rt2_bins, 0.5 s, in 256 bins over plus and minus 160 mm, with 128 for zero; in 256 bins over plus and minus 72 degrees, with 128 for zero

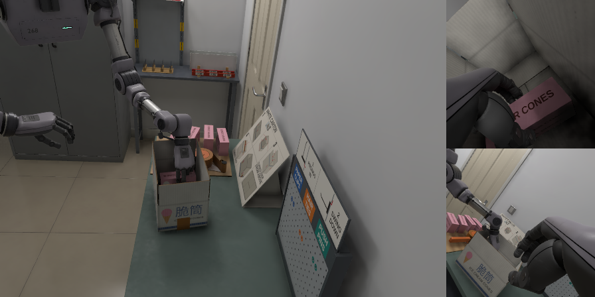R 561 -153 1232, 5 49 -87, 10 86 50, 22, tips 15 28 125, 22 65 125, 5 66 125, -12 66 122, -32 67 109. L 570 257 930, -13 5 -99, -90 41 14, 43, tips 15 -18 124, 23 -76 125, 5 -76 125, -12 -42 57, -28 -39 53. Base. Camera 1514 -385 1803, -62 57 -53, 64 77 8

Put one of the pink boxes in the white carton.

0 128 128 128 128 128 128 195 128 128 128 128 128 128 128 128 128 128 128 128 128 128 128 128 127 118 128 128 128 179 128 129 129 128 128 128 128 127 129 128 128 128 128 128 128 128 128 128
